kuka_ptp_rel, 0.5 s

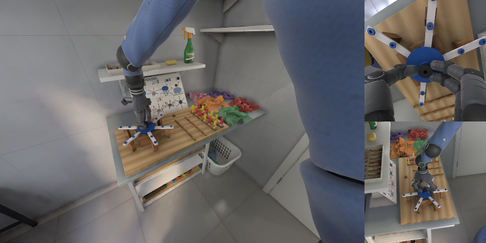R joints 142 -2 -139 104 -31 40 -159, 706 91 116, 0 -1 -100, 99 -12 0, 24, tips 0 -27 159, 15 20 161, -15 20 161. Torso joints 483. Base. Head -10 35. Camera 142 -17 516, 81 -14 -58, -17 -99 0

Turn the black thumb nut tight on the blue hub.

PTP_REL {A1 -0.01, A2 0.05, A3 -0.05, A4 0.06, A5 0.01, A6 -0.07, A7 -0.04}
GRIP(6.7)
SET_thumb({thumb_x 0.0, thumb_y 6.7, thumb_z -1.6})
SET_index({index_x 0.0, index_y 0.0, index_z -1.8})
SET_middle({middle_x 0.0, middle_y -0.9, middle_z -1.6})
